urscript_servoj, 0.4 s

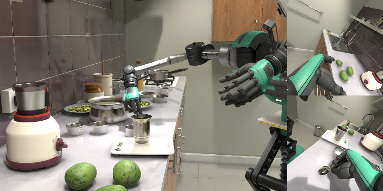R joints 88 97 -103 67 142 -81 -84, 314 -569 955, -13 23 -96, 68 73 8, 0, tips 15 44 124, 24 53 125, 7 53 125, -10 41 60, -22 40 54. L joints 52 29 -48 141 13 -100 134, 441 7 1176, 55 -71 -44, -74 -66 15, 96, tips 15 12 123, 21 -106 124, 4 -106 125, -13 -107 122, -28 -104 102. Torso joints 307. Camera 1128 585 1318, -58 -80 -19, -81 59 0
servoj([1.5347, 1.6869, -1.7958, 1.1760, 2.4863, -1.4137, -1.4640]) # right
rq_move(255) # right
set_thumb([0.015, 0.044, 0.124]) # right
set_index([0.024, 0.053, 0.125]) # right
set_middle([0.007, 0.053, 0.125]) # right
set_ring([-0.010, 0.041, 0.060]) # right
set_little([-0.022, 0.040, 0.054]) # right
servoj([0.9099, 0.5103, -0.8322, 2.4578, 0.2327, -1.7518, 2.3320]) # left
rq_move(0) # left
set_thumb([0.015, 0.012, 0.123]) # left
set_index([0.021, -0.106, 0.124]) # left
set_middle([0.004, -0.106, 0.125]) # left
set_ring([-0.013, -0.107, 0.122]) # left
set_little([-0.028, -0.104, 0.102]) # left
set_torso([0.307])

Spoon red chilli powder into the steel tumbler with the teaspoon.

servoj([1.5577, 1.6800, -1.7336, 1.2084, 2.4002, -1.3546, -1.4213]) # right
set_thumb([0.015, 0.046, 0.123]) # right
set_index([0.023, 0.051, 0.125]) # right
set_middle([0.007, 0.053, 0.124]) # right
set_little([-0.021, 0.040, 0.054]) # right
